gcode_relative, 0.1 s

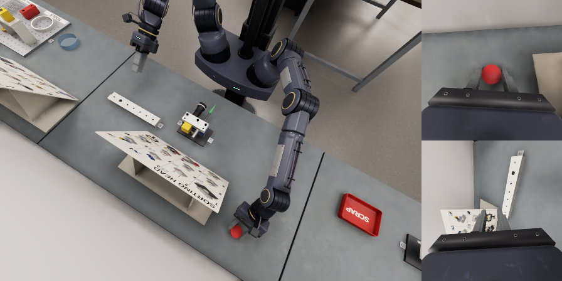R 494 -258 1063, 71 0 -70, -69 -18 -70, 24. L 786 365 872, 57 -11 -82, -18 -98 0, 44. Base. Camera 838 204 1648, -37 -13 -92, -50 86 9

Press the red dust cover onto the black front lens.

T2 G91 G1 X-4.8 Y-2.8 Z17.2 A-0.8 B0.0 C1.3 S34.5
